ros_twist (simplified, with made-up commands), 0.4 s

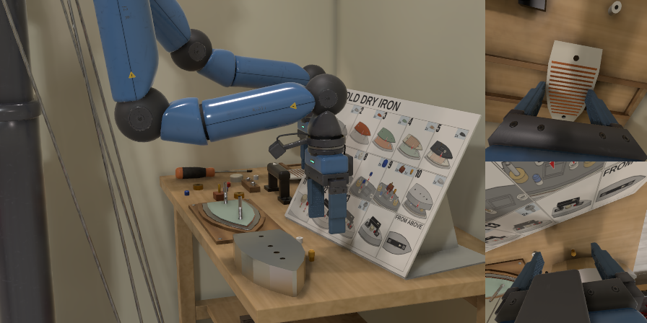R 419 -301 872, 0 0 -100, 0 -100 0, 94. L 597 265 828, 0 0 -100, -1 100 0, 77. Base. Camera -76 -1615 1296, 25 94 -22, 97 -26 -3

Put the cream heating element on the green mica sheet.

right_twist: {linear: {x: 0.000, y: 0.000, z: 0.000}, angular: {x: 0.00, y: 0.00, z: 0.00}}
right_gripper: {position: 0.094}
left_twist: {linear: {x: 0.003, y: 0.002, z: 0.020}, angular: {x: 0.01, y: 0.02, z: 0.00}}
left_gripper: {position: 0.094}
cmd_vel: {linear: {x: 0.000, y: 0.000}, angular: {z: 0.000}}
